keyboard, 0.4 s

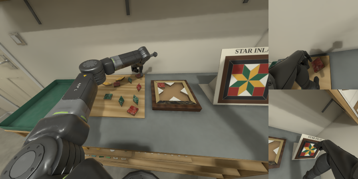R 407 62 278, 0 100 0, 58 0 81, 96, tips 15 -12 123, 21 106 124, 4 106 125, -13 107 122, -28 104 102. L 7 401 641, 0 100 -1, 43 -1 -90, 37, tips 15 -11 112, 15 -82 114, 6 -44 74, -10 -40 66, -21 -40 59. Base. Head 36 35. Camera 1291, -5 66 75, 100 8 0

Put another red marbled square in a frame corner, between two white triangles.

L> a9 f6 w11 q1 little 0 1 1
